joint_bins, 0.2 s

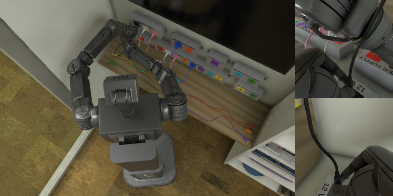R joints 49 0 -57 57 -2 -45 -10, 691 19 996, 61 -42 -68, 57 82 0, 1, tips 14 29 104, 13 49 107, 5 38 55, -8 36 48, -19 35 44. L joints 71 16 -65 72 75 -61 -108, 658 -23 1142, 80 -21 -56, 53 69 50, 1, tips 12 -29 104, 14 -47 106, 5 -37 53, -8 -34 48, -18 -34 44. Torso joints 879. Base. Camera -285 -132 2504, 34 4 -94, -8 -99 -7

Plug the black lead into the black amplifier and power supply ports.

131 128 128 123 136 132 122 0 128 128 128 128 128 128 128 128 128 128 128 128 128 128 128 129 124 128 122 128 128 126 0 128 128 128 128 128 128 128 128 128 128 128 128 128 128 128 128 128 128 128
